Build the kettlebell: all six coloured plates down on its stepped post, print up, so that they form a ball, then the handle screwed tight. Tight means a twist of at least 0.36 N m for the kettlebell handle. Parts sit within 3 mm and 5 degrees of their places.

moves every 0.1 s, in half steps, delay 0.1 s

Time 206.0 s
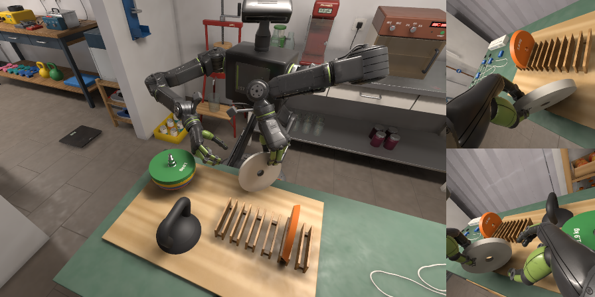C542 R500630385584545471468499405054t515512624i524582626m506581625r490540566l479539559e425615485 L540627376511599503468501595008t515467625i523445625m510443624r490457556l478458551e600558398

R526516490 L512500488504558484500
R526514490 L510500486504556484500e538526498
R522512492 L506500486502548484500m497515492e534534492
R518508492 L504500488500542486500
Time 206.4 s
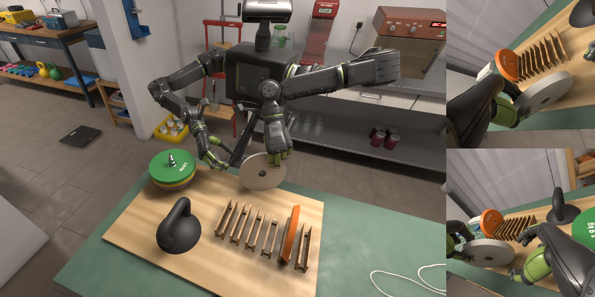C542 R506634383584545471468499405054t515512624i524582626m506581625r490540566l479539559e428620481 L542627372523597497510500600008t517467625i523444625m507445624r490457556l478458551e609563397

R512504494 L504500492498534490500m501511494
R510504498 L502500494498528492500t504460480m504507497
R510502498 L504500494500520494500m503508496
R510502496 L506500494500512496500t503461480m501511494
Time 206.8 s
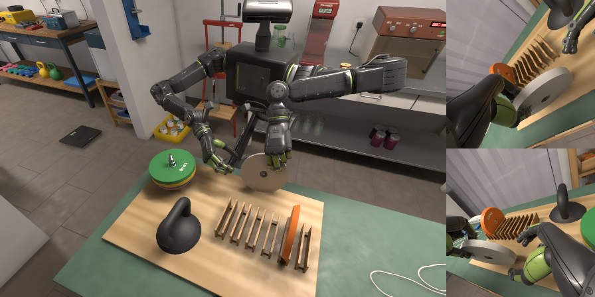C542 R509635381584545471468499405054t515512624i524582626m506581625r490540566l479539559e430621479 L543627370528595490534500594008t518467625i523443625m505445624r490457556l478458551e614566398

R506500498
Lt502460479m499512493
Lt502461480m498513493
hold
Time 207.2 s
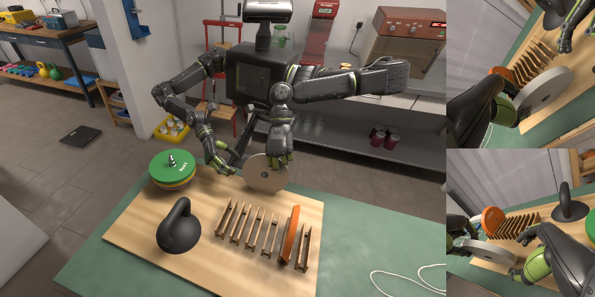C542 R510636381584545471468499405054t515512624i524582626m506581625r490540566l479539559e431622479 L544627369528595488537500593008t517467625i523443626m505445624r490457556l478458551e615566398

Lt502461480m500512494
hold
hold
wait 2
R512506500496500502500 Lt501461480m500511494
